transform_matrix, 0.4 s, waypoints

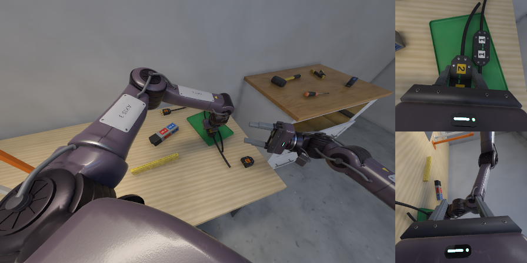R 500 31 1078, -19 98 -4, 7 5 100, 68. L 649 250 874, 41 37 -84, 68 -73 1, 50. Base. Head 29 47. Camera 127 39 1432, 60 33 -73, 49 -87 0
right matrix: -0.978 0.073 -0.194 0.500 -0.191 0.052 0.980 0.031 0.082 0.996 -0.037 1.078; gripper: 0.068
left matrix: 0.612 0.678 0.407 0.649 0.569 -0.735 0.369 0.250 0.549 0.005 -0.836 0.874; gripper: 0.050
base: 0.000 0.000 0.000
head: 0.508 0.816

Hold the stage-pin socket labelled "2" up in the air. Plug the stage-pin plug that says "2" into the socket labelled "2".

right matrix: -0.978 0.073 -0.194 0.500 -0.191 0.053 0.980 0.030 0.082 0.996 -0.038 1.078
left matrix: 0.625 0.665 0.409 0.649 0.554 -0.747 0.369 0.250 0.550 -0.004 -0.835 0.845; gripper: 0.040
head: 0.507 0.816
